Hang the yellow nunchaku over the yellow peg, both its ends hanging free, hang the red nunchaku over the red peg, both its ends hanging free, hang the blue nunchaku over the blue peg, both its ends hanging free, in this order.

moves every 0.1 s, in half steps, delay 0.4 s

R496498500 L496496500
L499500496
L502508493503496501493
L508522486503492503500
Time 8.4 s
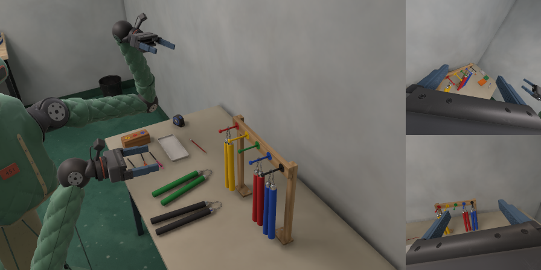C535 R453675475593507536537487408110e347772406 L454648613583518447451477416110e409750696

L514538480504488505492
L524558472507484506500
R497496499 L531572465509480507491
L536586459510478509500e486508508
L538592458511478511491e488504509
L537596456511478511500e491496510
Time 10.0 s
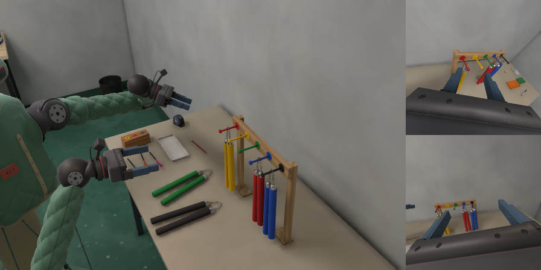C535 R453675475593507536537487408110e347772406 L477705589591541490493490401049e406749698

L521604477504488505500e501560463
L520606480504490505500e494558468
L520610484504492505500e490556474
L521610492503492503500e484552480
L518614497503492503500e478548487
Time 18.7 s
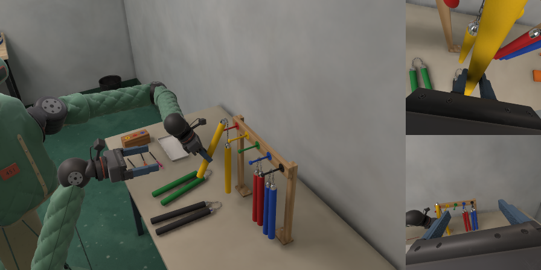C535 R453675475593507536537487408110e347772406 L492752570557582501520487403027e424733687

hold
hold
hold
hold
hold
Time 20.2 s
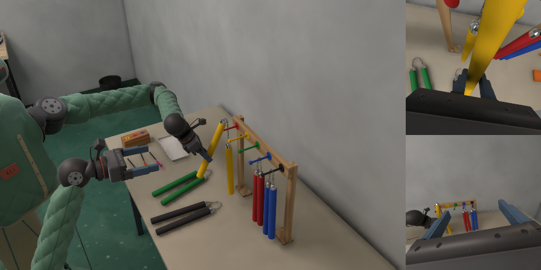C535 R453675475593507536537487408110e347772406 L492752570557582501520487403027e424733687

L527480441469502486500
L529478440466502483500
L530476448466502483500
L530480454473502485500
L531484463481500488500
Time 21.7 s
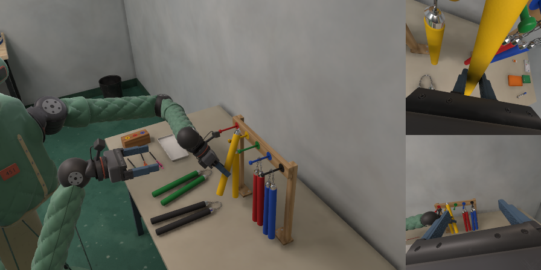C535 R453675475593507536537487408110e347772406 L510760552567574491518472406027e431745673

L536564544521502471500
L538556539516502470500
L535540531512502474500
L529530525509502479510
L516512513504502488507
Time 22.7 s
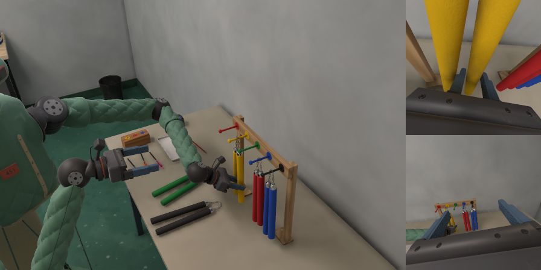C535 R453675475593507536537487408110e347772406 L526790569587548514516500401034e426751677

hold
hold
L489496498
L479496495
L460496490
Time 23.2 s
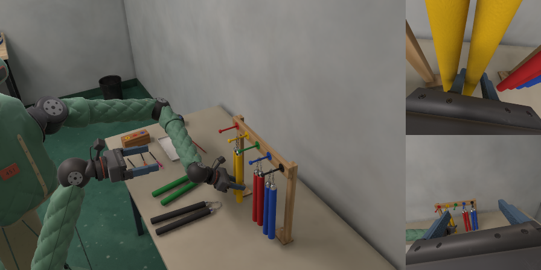C535 R453675475593507536537487408110e347772406 L526789569587548514516500401034e426751677

L447496479502498499500
L445494452e517520466
L454494423
L483492399
R497498497 L515496392
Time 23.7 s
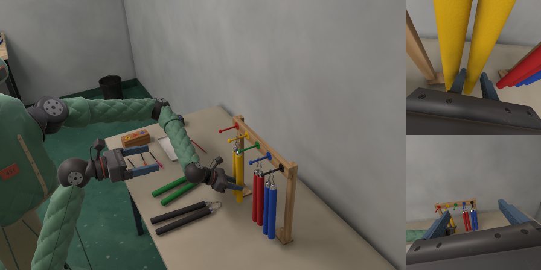C535 R453675475593507536537487408110e347772406 L521789568587548514516500401034e426751677

L536494397
L544492406
L543492422499500498500
R494496502 L537492445
L527492469
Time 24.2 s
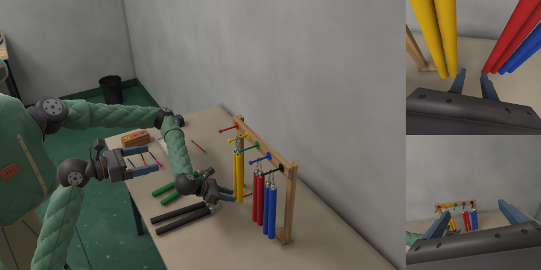C535 R454675475593507536537487408110e347772406 L518789544586548515517501401034e434760657

L520492484
hold
hold
L497496499
hold
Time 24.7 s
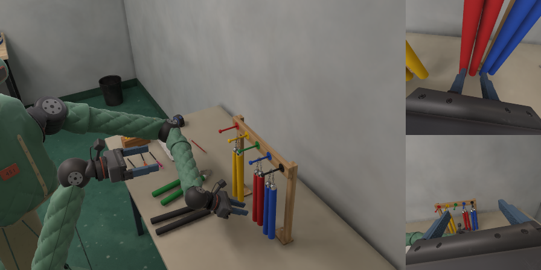C535 R453675475593507536537487408110e348772406 L526788532587547516517501402034e439762643

hold
hold
R496496500
hold
hold
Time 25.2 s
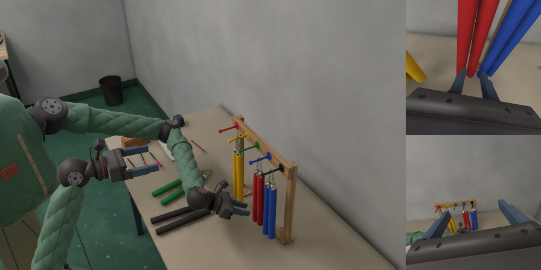C535 R453675475593507536537487408110e348772406 L527788531587547515517500401034e440762643

hold
hold
hold
hold
hold
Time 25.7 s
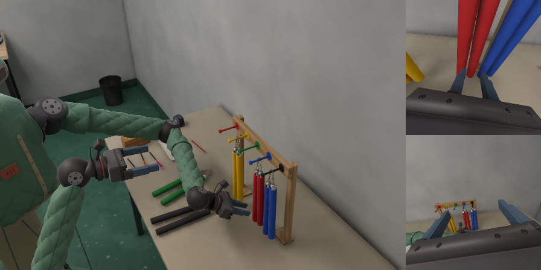C535 R453675475593507536537487408110e348772406 L527788531587547515517500401034e439762643

hold
hold
hold
hold
L511496500
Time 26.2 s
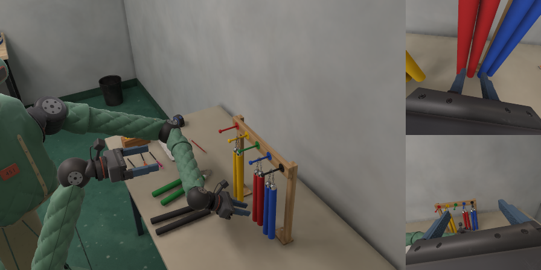C535 R453675475593507536537487408110e348772406 L527788531587547515517500401034e439762643

L525496503
L536496504
L536498505
L534496504
L530494506
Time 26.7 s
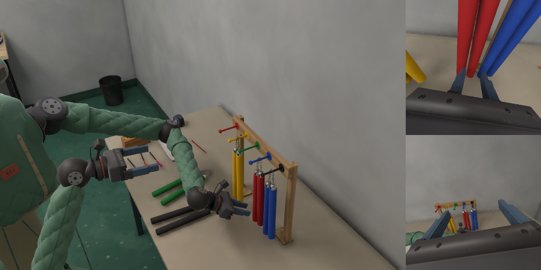C535 R453675475593507536537487408110e348772406 L529788531587547515517500401034e440762642

L526494505
L524494506
L523496504
L520496503
hold
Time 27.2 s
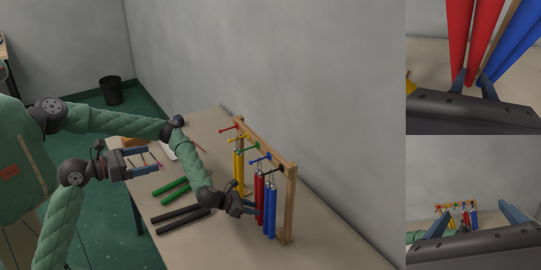C535 R453675475593507536537487408110e348772406 L538788532587547515517500401034e441761641

L500496500
hold
L498496501500500500481
hold
hold
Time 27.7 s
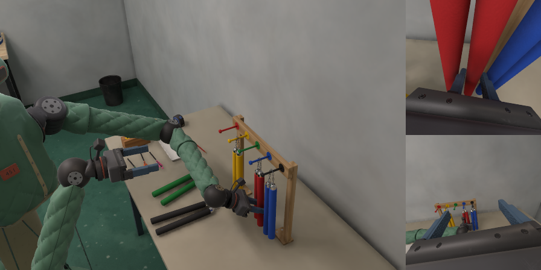C535 R453675475593507536537487408110e348772406 L543788533587547515517500401034e441760640

hold
hold
hold
hold
hold
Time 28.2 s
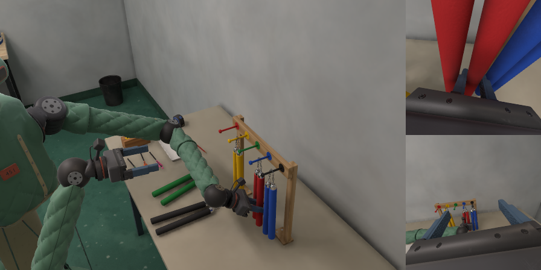C535 R453675475593507536537487408110e348772406 L544788533587547515517500401027e441760640

hold
hold
L486488490497500508500
L474478482495500515500
L466464472493498520500
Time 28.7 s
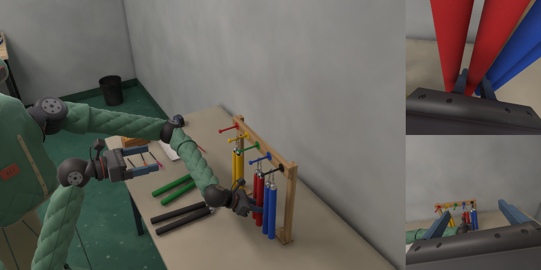C535 R453675475593507536537487408110e348772406 L544788533587547515517500401027e441760640

L462456467490498525500
L460444462487498527500
L462438463487498527500
L466432462483498522500
L472426459479498519500
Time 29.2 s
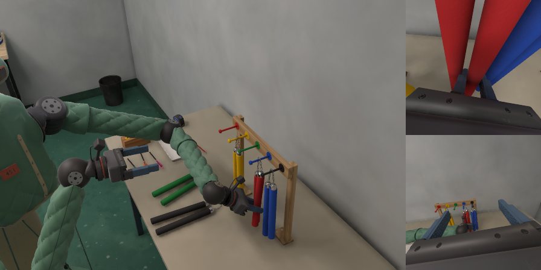C535 R453675475593507536537487408110e348772406 L539784530581557513518498402027e443759637

L479424461473500513500
L484424463469504508500
L485426467466506500500
L483428472466506496500
L481436479467504493500
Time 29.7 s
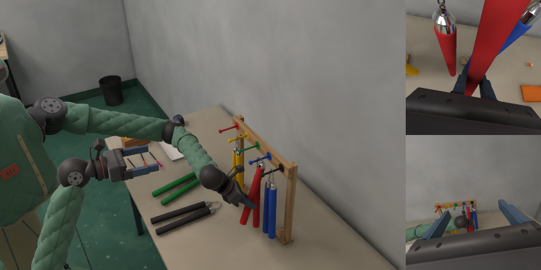C535 R453675475593507536537487408110e348772406 L531768520568573504521486403027e446756631

L478444487469504492500
L474456493476504492500
L467468502484502491500
L460486509495500493500
L455498517505498496500
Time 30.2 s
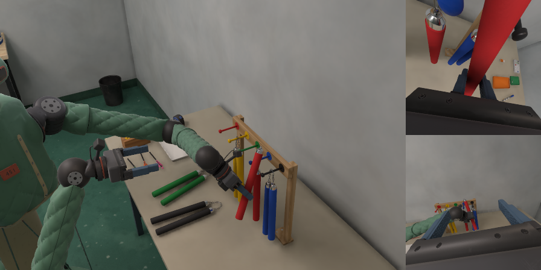C535 R453675475593507536537487408110e348772406 L526750513568570477516455412027e444757635

L449508524515498499500
L446512531519498499500
L442512544523496498500
L441512554525496497500
L441510563523496498500
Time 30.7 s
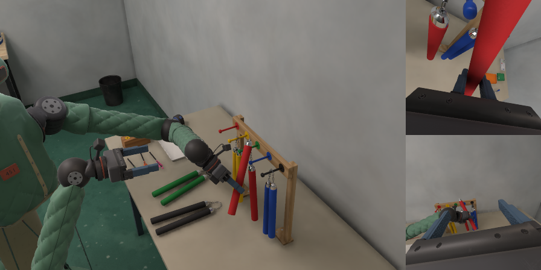C535 R453675475593507536537487408110e348772406 L518748515571565474514450414027e442758641

L440508572522496500500
L443506580520496501500
L446504583520498503500
L453502584519500506500
L456500587518500508500
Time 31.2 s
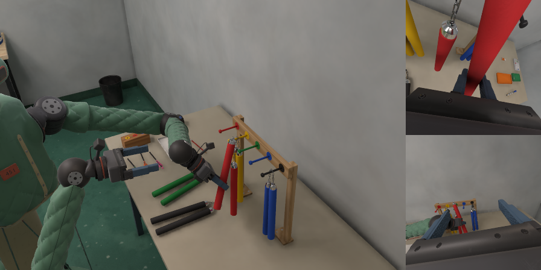C535 R453675475593507537537487408110e348772406 L504752528573568488516467407027e438755653

L463498583514498510500
L467498583514498510500
L471496575515500511500
L474496572518500513500
L478494560515500511500
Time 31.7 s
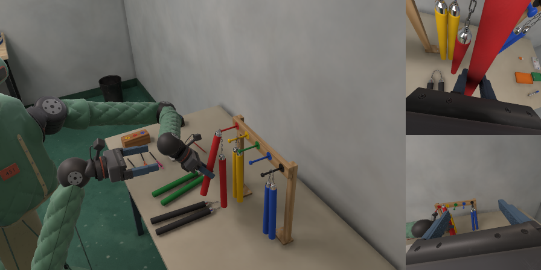C535 R453675475593507536537487408110e347772406 L492753550570571500518483403027e431747671

L483494551512500510500
L486494542510500509500
L488494530509500507500
L491494516
hold
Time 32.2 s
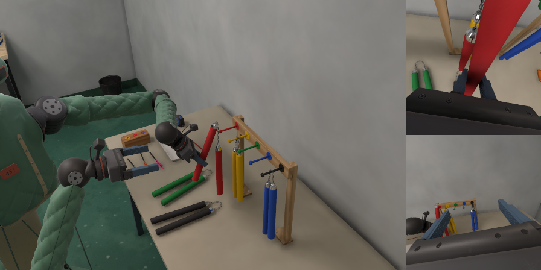C535 R453675475593507536537487408110e347772406 L486753568563577509519497402027e425739684

hold
hold
hold
hold
hold
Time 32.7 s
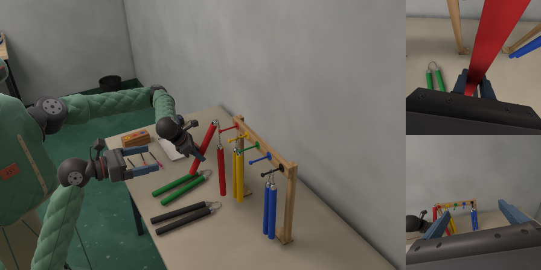C535 R453675475593507536537487408110e347772406 L485753574559579513519503402027e423737686

hold
hold
hold
hold
hold
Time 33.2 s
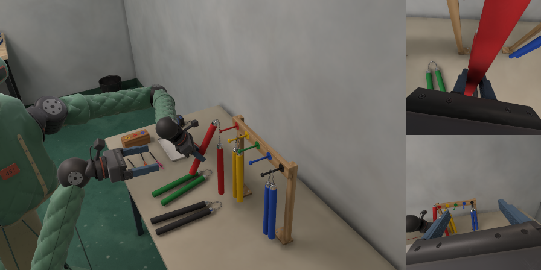C535 R453675475593507536537487408110e347772406 L485753574559579513519503402027e423737686

hold
hold
hold
hold
hold
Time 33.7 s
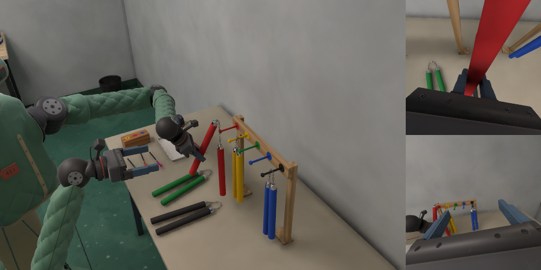C535 R453675475593507536537487408110e347772406 L485753574559579513519503402027e423737686

hold
hold
hold
hold
hold
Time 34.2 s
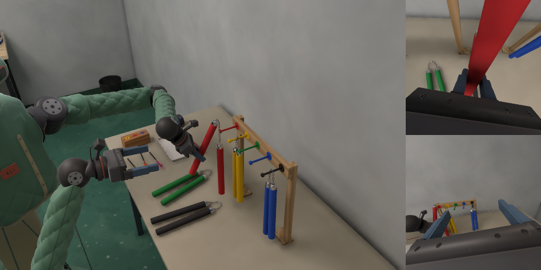C535 R453675475593507536537487408110e347772406 L485753574559579513519503402027e423737686

hold
hold
hold
hold
L497492514502498506500
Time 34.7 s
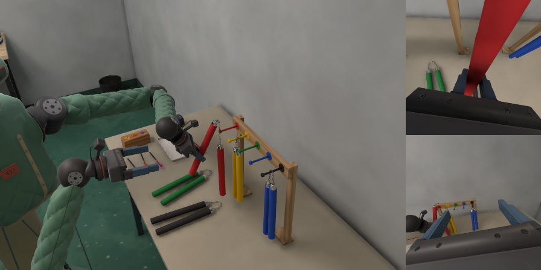C535 R453675475593507536537487408110e347772406 L485753574559579513519503402027e423737686

L494488530506496511500
L494484541512496515500
L492482546517498517500
L493480550520496518500
L495478549519496516500
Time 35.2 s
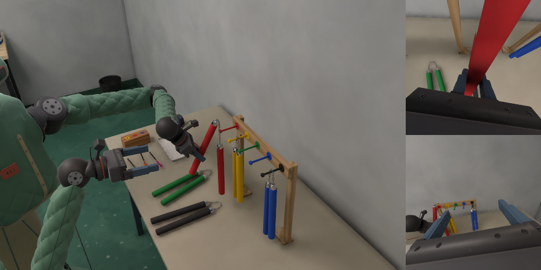C535 R453675475593507536537487408110e347772406 L485753576557581515519504402027e423736687

L499480548518498514500e503476503
L503484546514498510500e499464509
L507492542e488472519
L511504534497500497500e480482525
L516520526487502488500e469488531
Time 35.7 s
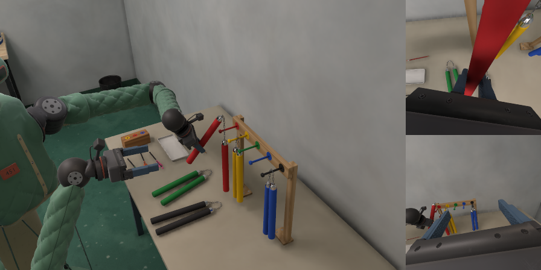C535 R453675475593507536537487408110e347772406 L484749588544585528520521404027e422731689

L519534516481502479500e462500536
L521546505477504474500
L522558496477504472500
L528564489476504471500
L534570487479504467500
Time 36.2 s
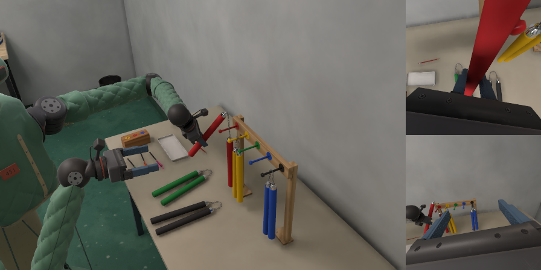C535 R453675475593507536537487408110e347772406 L488752597545585528521521404027e415725698

L538570488483504468500
L541572491490504468500
L545568496499502468500
L547568499506502470500
L548556503511500472500
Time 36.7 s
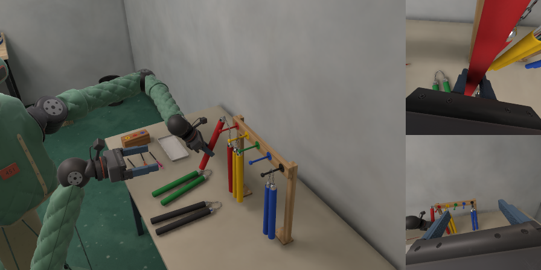C535 R453675475593507536537487408110e347772406 L496768596565575511520497402027e407725705

L545548506513500473500
L539538507512498476500
L529526508510498481510
L515512505505500492507
hold
